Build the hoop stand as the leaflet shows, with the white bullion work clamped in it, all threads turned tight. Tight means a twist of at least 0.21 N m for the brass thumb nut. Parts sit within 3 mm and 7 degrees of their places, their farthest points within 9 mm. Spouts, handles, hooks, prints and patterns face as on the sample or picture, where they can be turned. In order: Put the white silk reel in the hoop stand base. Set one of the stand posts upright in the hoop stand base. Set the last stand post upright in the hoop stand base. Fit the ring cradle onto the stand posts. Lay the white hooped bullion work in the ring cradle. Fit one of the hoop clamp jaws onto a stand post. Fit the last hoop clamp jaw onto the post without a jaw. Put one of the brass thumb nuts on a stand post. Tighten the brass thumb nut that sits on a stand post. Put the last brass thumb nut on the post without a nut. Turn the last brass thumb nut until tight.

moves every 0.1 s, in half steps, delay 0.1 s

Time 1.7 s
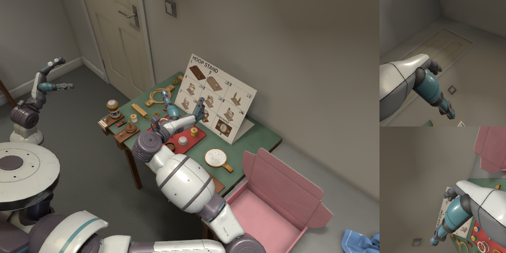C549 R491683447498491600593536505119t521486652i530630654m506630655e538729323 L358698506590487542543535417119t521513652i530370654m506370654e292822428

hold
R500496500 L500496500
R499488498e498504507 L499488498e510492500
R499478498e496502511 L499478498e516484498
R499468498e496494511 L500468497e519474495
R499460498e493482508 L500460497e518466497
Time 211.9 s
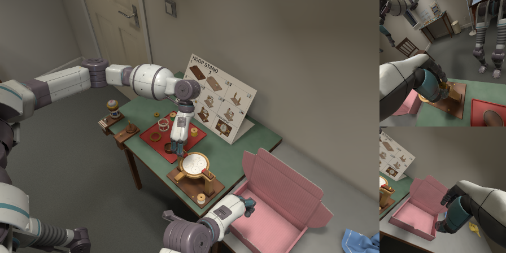C549 R531708341531594515570467564056t521520653i530596655m506596654e445676213 L485744437500600499514501599020t522462653i534423654m509420655e393700507

Lm499513495
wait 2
L500500500500510500500
L501500502500520500500
L503500500500526500500
L503500500501528502500e530490487
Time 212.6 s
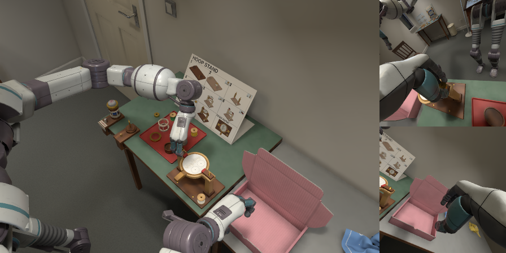C549 R531708341531594515570467564056t521520653i530596655m506596654e445676213 L485744437500600499523501597019t523462653i533424654m509421655e395700507

L501502502501528502500t500476492
L501502502500528500500t499473491i498512496m499513495
L501502502500528500500t499471489i498513495m499514494
L501502502501528502500t498469488i498514495m500515494
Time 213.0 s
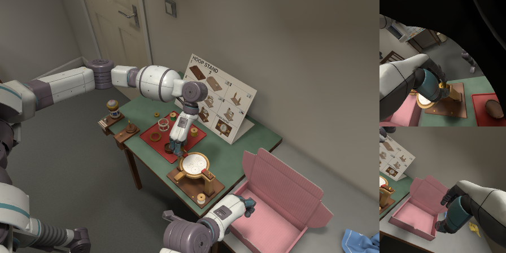C549 R531708341531594515570467564056t521520653i530596655m506596654e445676213 L486744437500600499543501590018t525461653i533424654m508422654e401699503

L504502502501528502500m500515494
L503502500500526500500t498471489
L501502502500520500500
L501502502500514500500
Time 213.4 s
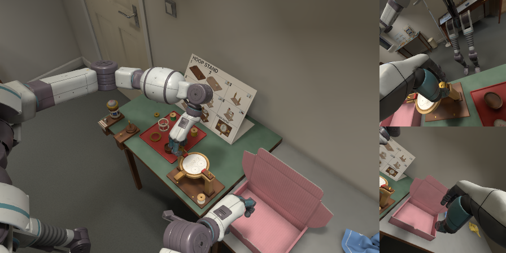C549 R531708341531594515570467564056t521520653i530596655m506596654e445676213 L486744437499600499558502582018t526461653i533424654m508422654e405698500

L501502502503512500500t496471489
L501502502502510499500
L501502502500510500500
L501502502500510500500
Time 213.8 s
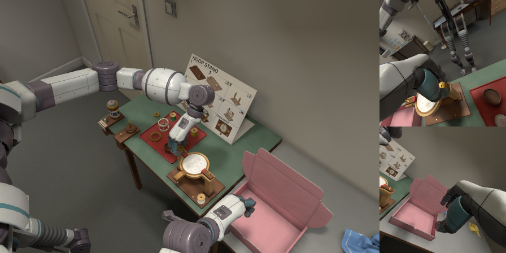C549 R531708341531594515570467564056t521520653i530596655m506596654e445676213 L486744437499600499563501578018t525461653i533424654m508422654e407698499

L501502502501510502500t495471489
L501502502500510500500
L500502500500510500500e508490497
L500502500502510499500e509486498
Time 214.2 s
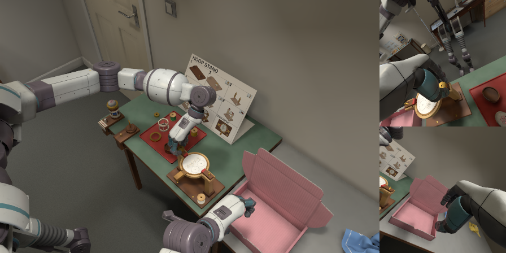C549 R531708341531594515570467564056t521520653i530596655m506596654e445676213 L486744438499600499567502574018t525461653i533424654m508422654e408698498

L502502499502510499500t494471488
L500502500500510500500e509486498
L501502502500510500500e510482500
L501502502500510500500t493471489e510480500
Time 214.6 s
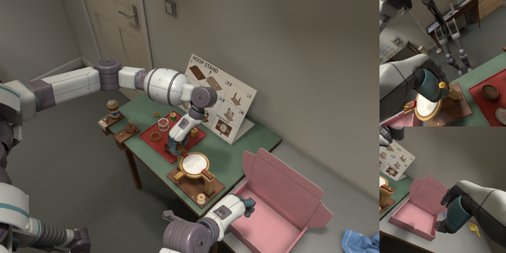C549 R531708341531594515570467564056t521520653i530596655m506596654e445676213 L486744438499600499572501570018t525461653i533424654m508421654e409695498

L500502500500510500500e510486497
L502502499500510500500e510484497
L503502500500512500500e510484497
L501502502500512500500t492471488
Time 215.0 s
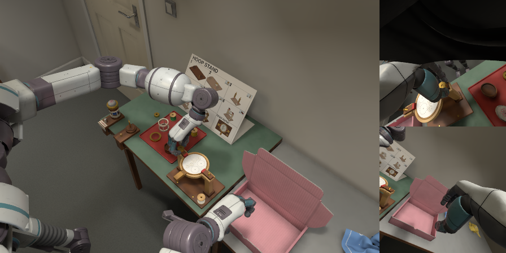C549 R531708341531594515570467564056t521520653i530596655m506596654e445676213 L486744438499600499576502565018t525461653i533424654m508422654e411692498

L500500500500500500500
hold
hold
hold
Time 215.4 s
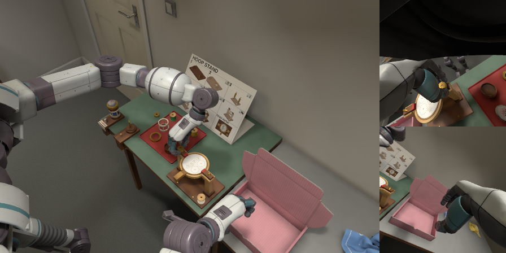C549 R531708341531594515570467564056t521520653i530596655m506596654e445676213 L486744438499600499576502565018t524461653i533424654m508421655e411691498

Lt492471489
Lt497475491i499512496m500514495
Lt496488497i499505499m500506498
Lt500500499i499500500m500501500
Lt499500500i499499500m500499500
Lt499500500
Lt499500500i500499500m500499500
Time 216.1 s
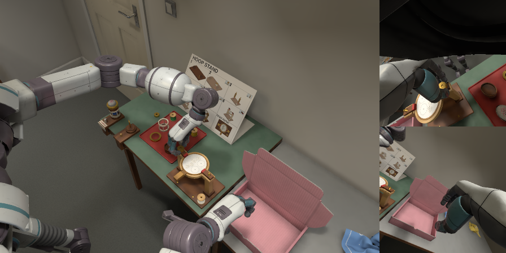C549 R531708341531594515570467564056t521520653i530596655m506596654e445676213 L486744437499600499576502565021t525463653i533422655m508420655e411691498

Lt499501500i500498500m500498500
Lt498505499i500494499m500494499
Lt497508499i500491499m501492499
Lt498506500i500494500m501495500
Lm501499500
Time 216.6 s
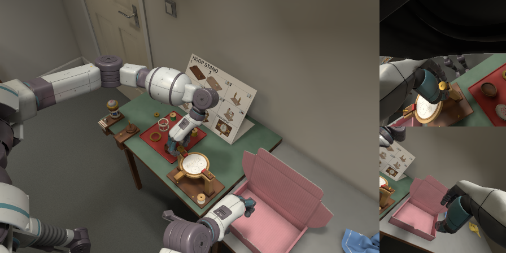C549 R531708341531594515570467564056t521520653i530596655m506596654e445676213 L486744438499600499576502565032t523468653i533417654m508414654e411691498

Lt499500501
hold
Lm500501500
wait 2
L500482500
L498466504500498500500e500470510
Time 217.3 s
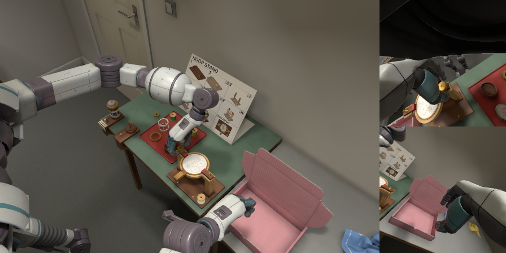C549 R531708341531594515570467564056t521520653i530596655m506596654e445676213 L486744438499600499576502565036t521470654i533414654m509414654e411691498

R500500500 L491462524502492496500e479452531
L479474549501484492500t500502500i500499500m500498500e451462548
L470490566500476487500i500498500e424482558
L467500573501470484500
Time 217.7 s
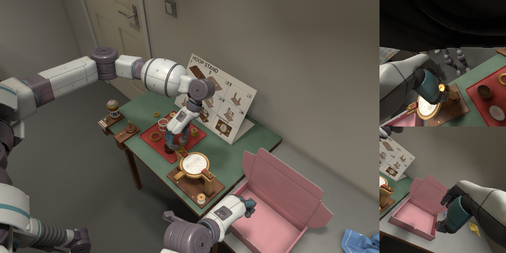C549 R531708341531594515570467564056t521520653i530596655m506596654e445676213 L484737444503600500571498570037t521471654i533413654m509413654e407684503

L467506573504466482500
L468508570505464481500
L468510567503464480500
L468512570503464480500e393492544
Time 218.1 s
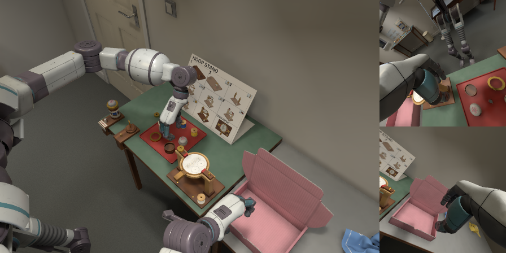C549 R531708341531594515570467564056t521520653i530596655m506596654e445676213 L478739460516598506549487586040t521472654i533412654m509412654e383683517

L468514570503464480500e393490538
L467512573503464480500e394490533
L467518573499464483500e395494527
L467518575499464486500
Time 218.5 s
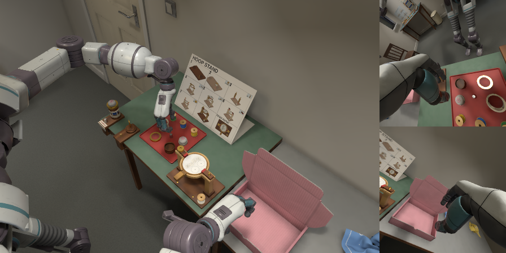C549 R531708341531594515570467564056t521520653i530596655m506596654e445676213 L472741473526596512527481594040t521472654i533412654m509412654e368682523

L468520577497462490500
L468522577494460492500
L469524579494460495500
L471524580492462499500
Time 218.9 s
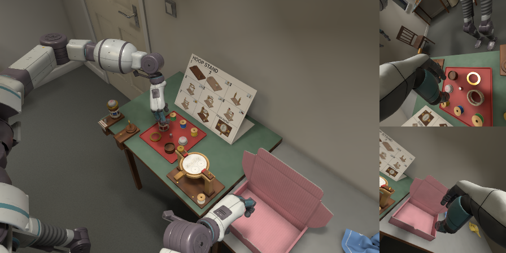C549 R531708341531594515570467564056t521520653i530596655m506596654e445676213 L466745488528594517499483599040t521472654i533412654m509412654e349681527

L471528577490462503500e445488504
L473530573486462505500e454490502
L475530572486462508500e466494501
L476532568484464509500e474500499
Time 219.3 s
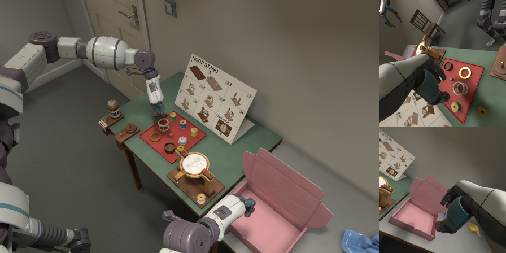C549 R531708341531594515570467564056t521520653i530596655m506596654e445676213 L461751504521596516473491596040t521472654i533412654m509412654e337679527

L478536567484466509500e482502499
L478540564484466512500
L480544560484464512500
L481548555487464512500
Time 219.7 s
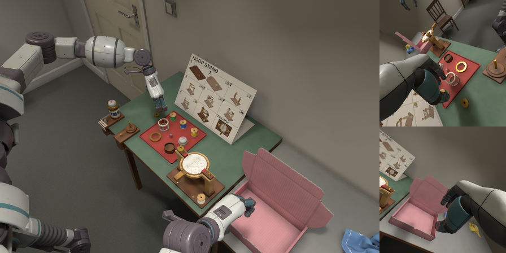C549 R531708341531594515570467564056t521520653i530596655m506596654e445676213 L455759518509599507448499586040t521472654i533412654m509412654e333680527

L484552548488468511500
L486552538490474510500
L491556524492482506500
L495550514495488504500
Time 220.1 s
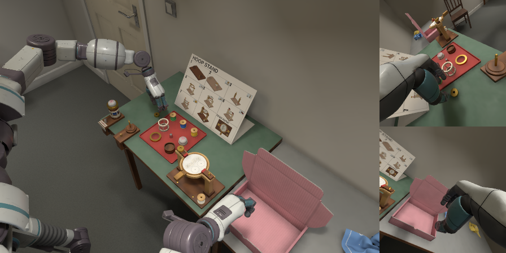C549 R531708341531594515570467564056t521520653i530596655m506596654e445676213 L452770526502600500433501574040t521472654i533412654m509412654e333683527

L499532506
hold
L500500500
hold
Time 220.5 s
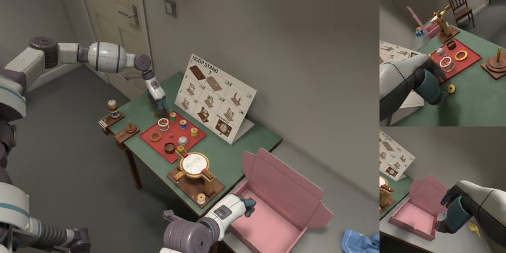C549 R531708341531594515570467564056t521520653i530596655m506596654e445676213 L452774527501600499431501573040t521472654i533412654m509412654e334685526

hold
L499502498
L496506498
L493510498
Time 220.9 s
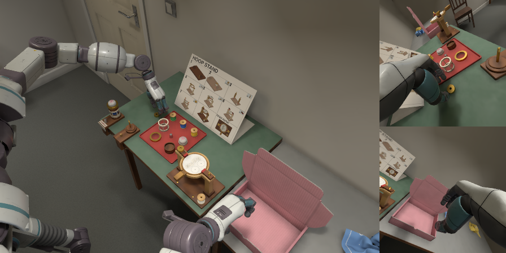C549 R531708341531594515570467564056t521520653i530596655m506596654e445676213 L452774526501600499431501573040t521472654i533412654m509412654e333685526

L493510498
L495508496500498500500
L495508496
L492510496
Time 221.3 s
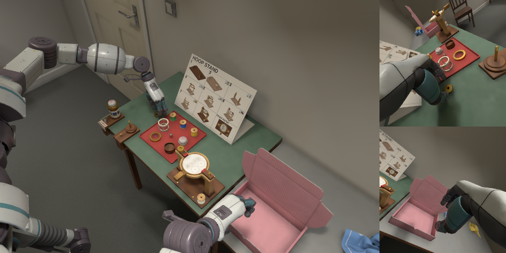C549 R531708341531594515570467564056t521520653i530596655m506596654e445676213 L451776526501600499431501572040t521472654i533412654m509412654e333685526

L492512496e498494501
L495512496
L499510498
L499512498
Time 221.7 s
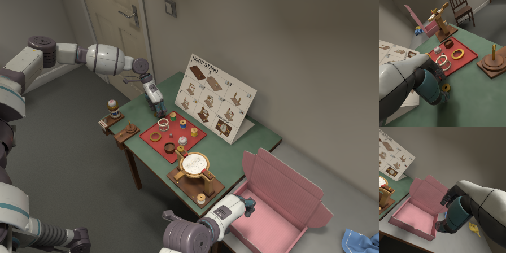C549 R531708341531594515570467564056t521520653i530596655m506596654e445676213 L450779525501600499431501572040t521472654i533412654m509412654e332685526

L499514498
L499512498
L500512500
L498512501
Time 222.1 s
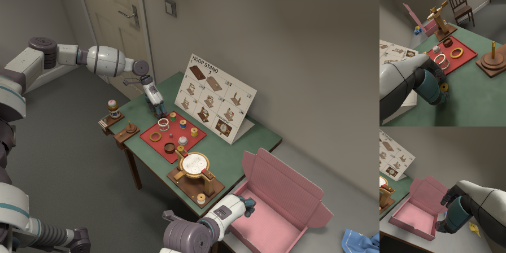C549 R531708341531594515570467564056t521520653i530596655m506596654e445676213 L449781525501600499431501572040t521472654i533412654m509412654e332685526

L498514501
L500512500
L500510500
L500500500
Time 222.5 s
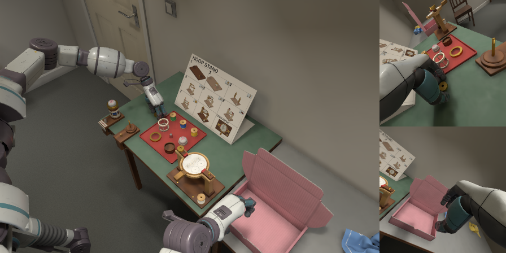C549 R531708341531594515570467564056t521520653i530596655m506596654e445676213 L449783525501600499431501572039t521472653i533412654m509413654e333686526

hold
Lm500498501
hold
hold
hold
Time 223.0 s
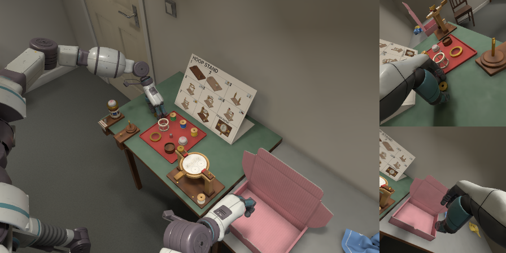C549 R531708341531594515570467564056t521520653i530596655m506596654e445676213 L449783525501600499431501572040t521472653i533412654m509412655e333686526

Lt500497500i500501500m500501500
Lt500494500i500504500m500505500
Lm500505500
Lt500495500i500504500m500505500
Lt500495500i500504500m500505500
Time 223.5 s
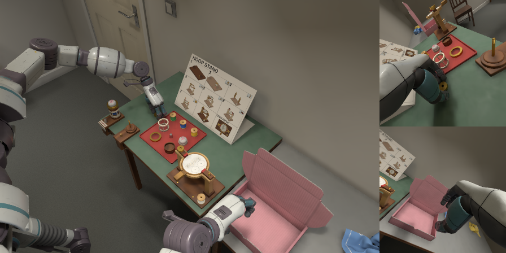C549 R531708341531594515570467564056t521520653i530596655m506596654e445676213 L449783525501600499431501572032t521468654i533415654m509416655e333686526

Lt500496500i500504500m500505500
Lt500495500i500504500m500505500
Lt500500499i500505500m500501500
Li500505500
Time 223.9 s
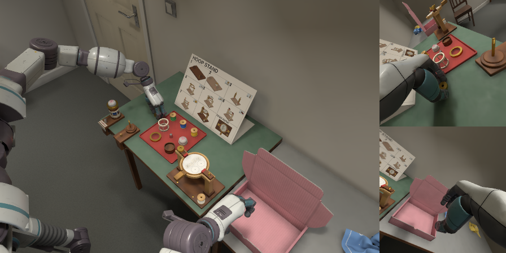C549 R531708341531594515570467564056t521520653i530596655m506596654e445676213 L449783525501600499431501572023t522464654i533420655m509421655e333686526

Lt500497499i501500500m500502499
Lt500492499i500500499m500504499
Lt501489498i500500499
Lt501491498i499502499
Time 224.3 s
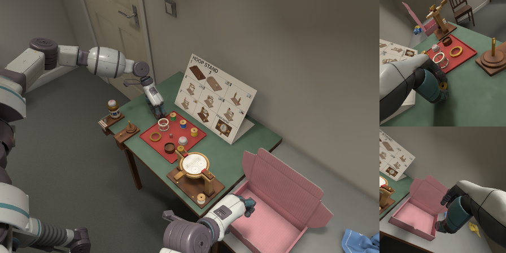C549 R531708341531594515570467564056t521520653i530596655m506596654e445676213 L449783525501600499431501572022t522463653i534420654m509421655e333686526

Lm500505498
hold
Lt500493499i499504500
hold
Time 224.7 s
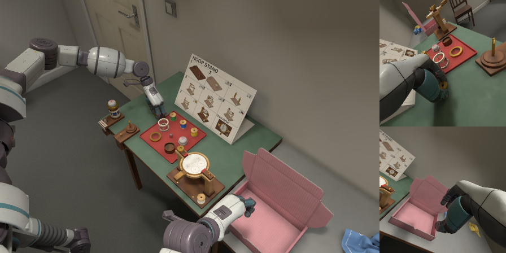C549 R531708341531594515570467564056t521520653i530596655m506596654e445676213 L449783525501600499431501572021t522462653i534420654m509421655e333686526

Li500504499
L500490500t500491498i500503499
L499474498
L506452491502498499500
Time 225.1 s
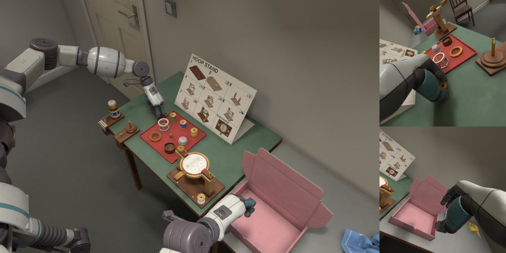C549 R531708341531594515570467564056t521520653i530596655m506596654e445676213 L449782525501600499431501572021t522463654i534421655m509421655e333686526

L511438479505494496500m499505498
L523428457508492491500t500490497i499504499m499506498
L531426439510488487500
L539432423511486482500
